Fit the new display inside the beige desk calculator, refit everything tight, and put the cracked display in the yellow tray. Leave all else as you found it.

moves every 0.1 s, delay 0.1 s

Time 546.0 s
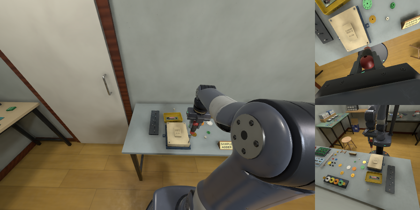C540 R549621344500600500600500499031e537529267

R500499500500443500500
R500499499500443500500
R500500499500443500500
R499500499500443499500
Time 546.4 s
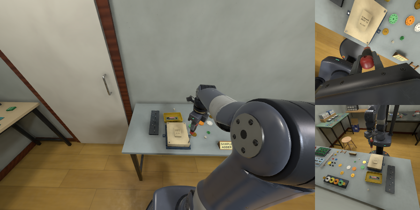C540 R549621344500600500565500576031e537529267

R500500499500445499500
R500501499500458500500
R500503500500475500500
R500506500500490500500
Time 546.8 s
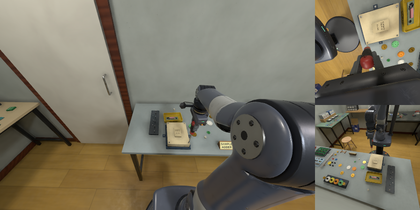C540 R549621344500600500494500600031e537529267

R500508500500505500500
R501505500500527500500
R501504500500547501500
R501505500500556501500
